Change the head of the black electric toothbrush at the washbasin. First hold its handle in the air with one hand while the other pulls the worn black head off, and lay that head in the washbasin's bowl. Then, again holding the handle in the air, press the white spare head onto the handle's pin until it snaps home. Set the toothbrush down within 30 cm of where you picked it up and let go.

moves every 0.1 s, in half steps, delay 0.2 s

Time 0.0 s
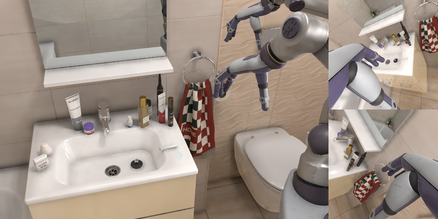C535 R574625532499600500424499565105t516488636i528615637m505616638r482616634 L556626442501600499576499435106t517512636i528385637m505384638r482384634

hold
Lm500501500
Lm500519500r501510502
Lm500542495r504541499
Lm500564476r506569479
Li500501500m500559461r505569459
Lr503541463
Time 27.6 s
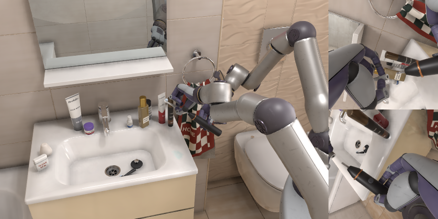C535 R545705517476526407441573535022t517531637i524570638m506570638r487569633 L513689517441580506524524406000t516460614i524441613m506468579r489473570

hold
hold
L504502500500500504500
L509504500502498508500
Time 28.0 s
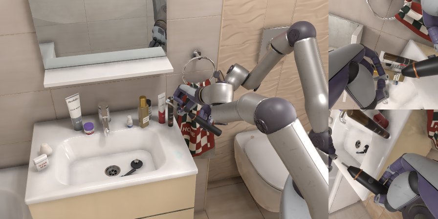C535 R545705517476526407441573535022t517531637i524570638m506570638r487569633 L514690517441580506524524406000t516460614i524441613m505468579r489473570

L512504500501498511500
L512504500502498512500t505481485i499516488m500500499
hold
hold
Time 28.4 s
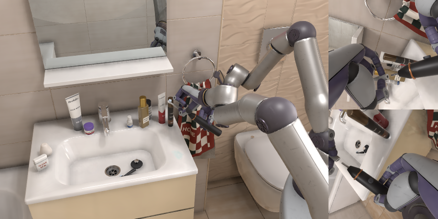C535 R545705517476526407441573535022t517531637i524570638m506570638r487569633 L515690517436576506523527406000t516460614i524441613m506468579r489473570

hold
L502500499498502501500
L504502500
L506504499498502501500
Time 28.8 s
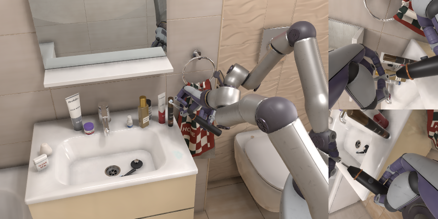C535 R545705517476526407441573535022t517531637i524570638m506570638r487569633 L516690517434575506523528407000t516460614i524441613m505468578r489473570

L509506500
L509504500
L509506500
L509506500
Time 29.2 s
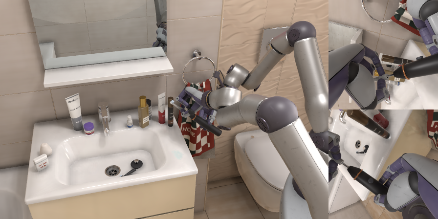C535 R545705517476526407441573535022t517531637i524570638m505570638r487569633 L518691517434575506521527406000t516460614i524441613m505468578r489473570

L512508500
L513510499
L513512499
L513512499
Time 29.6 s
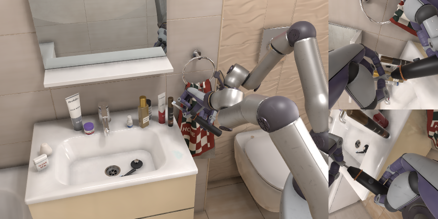C535 R545706517476527407441573535022t516531637i524569638m505570638r487569633 L519692517434574506521527406000t516460614i524441613m506468578r489473570

L516514500
L518516499
L518518499
L518518499
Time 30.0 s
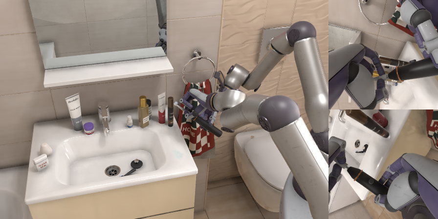C535 R545706517477527406441573535022t515531637i524569638m505570638r487570634 L521693517433574506522528406000t515459613i524441613m506468578r489473570

Rt506544481 L514516501
hold
L512512500
L512512500
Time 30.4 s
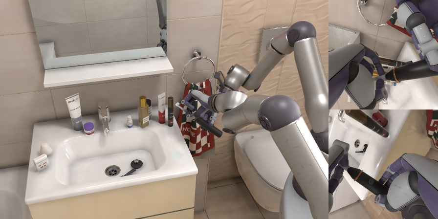C535 R545706517477527406441573535022t515531637i524569638m506570638r487570634 L522695516434574506522528406000t514459613i524441613m506468578r489473570

hold
L508512502t508482485i499516489
Rt507544480 L503508501
L498504501
L494498501
L491496500
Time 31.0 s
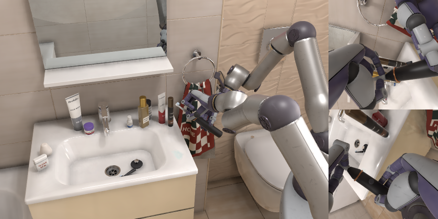C535 R545706517477527406441573535022t516531637i524569638m506570638r487570633 L522694516434575506522527406000t514459613i524441613m505468578r489473570

L491496500
L493496499
hold
hold
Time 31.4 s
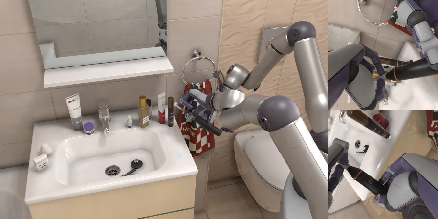C535 R544705517476526407441573535022t517531637i524569638m505570638r487569633 L521694517434575506521527406000t515459614i524441614m505468578r489473570

L500500500
L503500501t505483489i499512492
Lt502494496i500504497
Lt500501500i500499500
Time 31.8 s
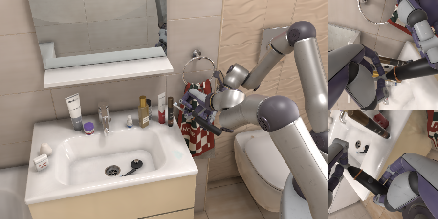C535 R544705517476526407441572535022t517531637i524569638m506570638r487568633 L520694517434574506521527406000t516459614i524441614m505468578r489473570

L500502500t500501500i500499500
Lt500502500i500498500
Lt500503500i500498500
Lt501506501i501494500m500500503r500500503
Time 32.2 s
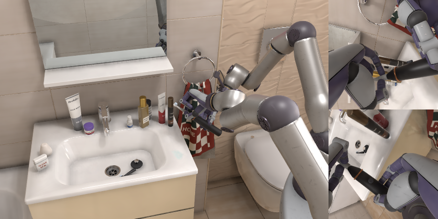C535 R545705517476526407441573535022t518531637i524569638m505570638r487568633 L521694517434574506521527406000t515461614i524438614m505468578r489473570

Lt501509499i501491500m500498510r500499510
Lt502506499m500498513r500499512
Lt501502499m500498513r500498510
Lt501500499i500499500m500497509r500498508
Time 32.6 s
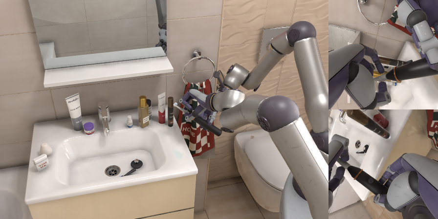C535 R545705517476526407441573535022t517531637i524569638m505570638r487568633 L521694517434575506521527406005t516469614i525430614m506467587r489472579

Lt500499499m500497507r500498506
Lm500498504
hold
Lm500500501
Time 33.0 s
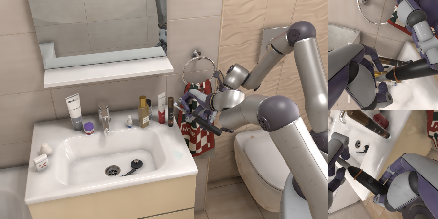C535 R545705517476526407441573535022t517531637i524569638m506570638r487568633 L521694517434575506521527406006t517469613i525429614m505464598r489470588

L502498499
L508492498
L515482498
L528464496
L539448497
R496498497500500504500 L541430496
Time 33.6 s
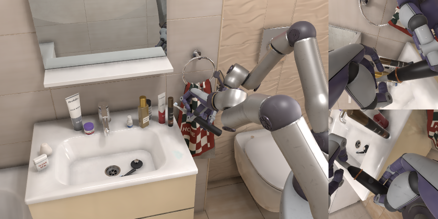C535 R544705517476526407441573535022t517531637i524569638m506570638r487568633 L523691516434575506521527406006t517469613i525429614m506464598r489470588

R491496496501502511500 L537426496
R483494494503504517500 L528436496
R476492490504506523500 L517458497
R470490487505506529500 L508478498
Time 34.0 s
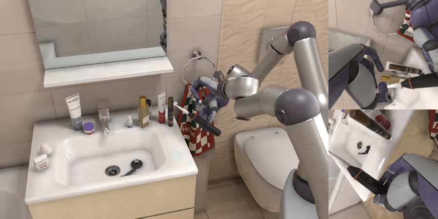C535 R543705516474526407438569536022t517531637i524569638m505570638r487568633 L531676516434574507521527406006t517469613i525429614m506464598r489470588

R467488486507508533500
R464488485506510536500
R464488485506510536500
R464488485506508536500
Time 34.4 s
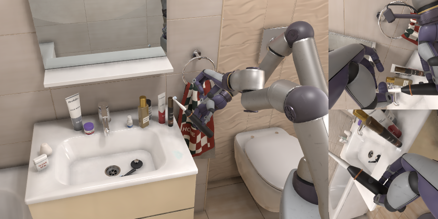C535 R536702514464522409426552542022t517531637i524569638m505570638r487568633 L533672515434575506521527406006t517469613i525429614m505464598r489470588

R464488484506508536500 L500498500
R463488486506510536500
R463488486506510536500
R462488485506508536500
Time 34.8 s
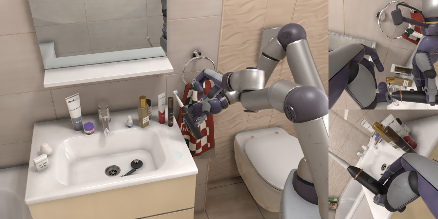C535 R527699511453515413418529549022t517531637i524569638m506570638r487568633 L533672515434574506521527406006t517469613i525429614m505464598r489470588

R462490485506508536500
R468500488504508532500
R475510491503506526500
R483516494503504517500
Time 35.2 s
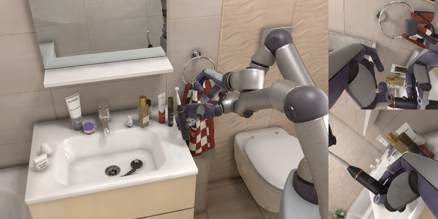C535 R519697508445505416416504555022t517531637i524569638m505570638r487568633 L533672515434574506521527406006t517469613i525429614m506464598r489470588

R490520494500502509500
R495520498
R497516499
R500508500500500500500
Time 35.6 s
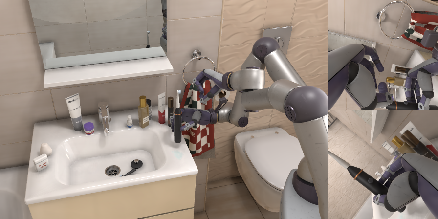C535 R516700507443500418418494557022t517531637i524569638m505570638r487568633 L533672515434574506521527406006t517469613i525429614m506464598r489470588

hold
hold
R500500500
hold
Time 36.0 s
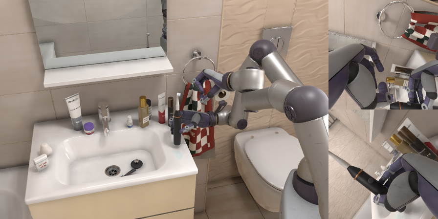C535 R516702507443500418418494557022t517531637i524569638m506570638r487568633 L533672515434574506521527406006t517469613i525429614m506464598r489470588

R500502500
R500506500
R500510500
R500512500503500501500
R500514500
R500516500
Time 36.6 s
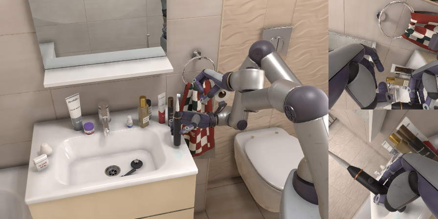C535 R516704507443500418418494557022t517531637i524569638m505570638r487568633 L533672515434574506521527406006t517469613i525429614m505464598r489470588

R500512500
R500508500t502535487i498479492m500490496r500497499
Rt500512497i499493498m500497499r500499500
Rt500499500i500501500m500501500r500501500
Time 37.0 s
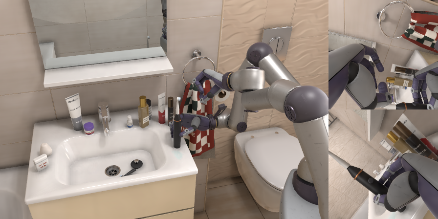C535 R516706507443501418418493557022t517531637i524569638m505570638r487568633 L533672515434574506521527406006t517469613i525429614m506464598r489470588

Rt500499500i500501500m500501500r500501500
Rt500499500i500502500m500502500r500502500
Rt500499500i500502500m500502500r500503500
Rt500496499i501506499m500506499r499506500
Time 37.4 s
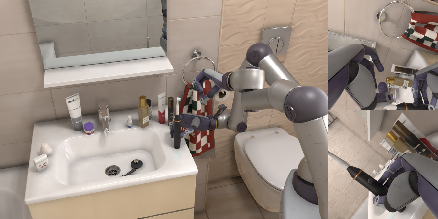C535 R516707507443501418418493557027t517528637i524572639m505572638r487570633 L533672515434574506521527406006t517469613i525429614m505464598r489470588

Rt499491499i501510499m500510500r499511500
Rt499493499m500508500
Rt499496500i500504500
Rt500500501
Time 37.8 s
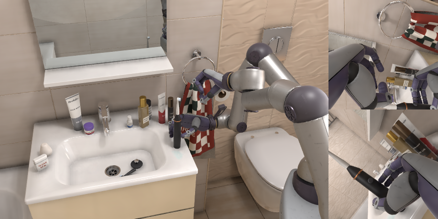C535 R516707507443501418418493557041t517522637i525579638m505579638r486579634 L533672515434574506521527406006t517469613i525429614m505464598r489470588

Rt500501500
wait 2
R505500509t500495500i501505500m500505500r499506500
R512500518t500492500i501508500m500508500r499508500
R523496533
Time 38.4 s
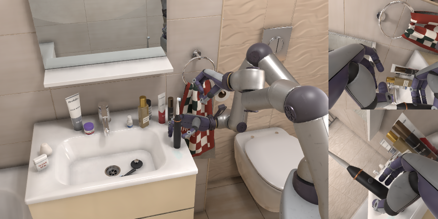C535 R516707507443501418418493557046t517520637i525582638m506583638r485583634 L533672515434574506521527406006t517469613i525429614m505464598r489470588

R532490546
R540478556
R541468557
R532468546
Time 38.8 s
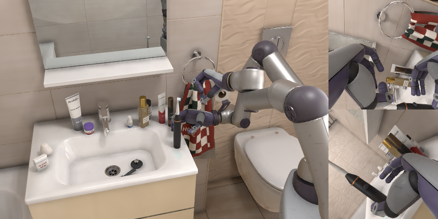C535 R521705515443501418418493557059t516513637i526589638m505589638r485590633 L533672515434574506521527406006t517469613i525429614m506464598r489470588

R523476533
R512486518
hold
hold
